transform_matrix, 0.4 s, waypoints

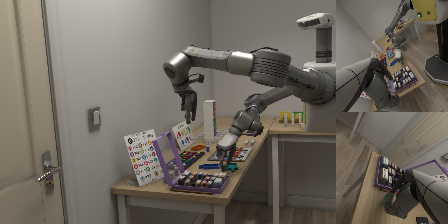R 485 38 61, 19 -8 -98, 44 90 2, 17, tips 15 27 134, 16 73 135, 7 48 68, -11 45 61. L 523 391 347, 1 0 -100, -8 100 0, 29, tips 14 -20 134, 17 -82 136, 7 -47 80, -11 -43 71. Base. Camera 57 1757 609, 37 -91 -16, -93 -37 -6
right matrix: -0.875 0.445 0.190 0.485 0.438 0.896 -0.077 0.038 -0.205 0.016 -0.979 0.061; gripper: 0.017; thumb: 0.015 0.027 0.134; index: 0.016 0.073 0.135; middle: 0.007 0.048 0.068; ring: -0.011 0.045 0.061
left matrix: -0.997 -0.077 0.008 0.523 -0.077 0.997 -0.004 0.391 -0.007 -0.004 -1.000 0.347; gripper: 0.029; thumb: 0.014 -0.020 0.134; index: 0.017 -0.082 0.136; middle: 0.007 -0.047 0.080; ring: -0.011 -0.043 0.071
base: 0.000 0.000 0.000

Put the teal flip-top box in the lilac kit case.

right matrix: -0.926 0.198 0.321 0.508 0.224 0.974 0.044 0.082 -0.304 0.112 -0.946 0.087; gripper: 0.002; thumb: 0.016 0.038 0.131; index: 0.018 0.062 0.132; middle: 0.007 0.048 0.069; ring: -0.011 0.046 0.061
left matrix: -0.997 -0.077 0.007 0.522 -0.077 0.997 -0.004 0.391 -0.007 -0.004 -1.000 0.347; gripper: 0.028; ring: -0.011 -0.043 0.072
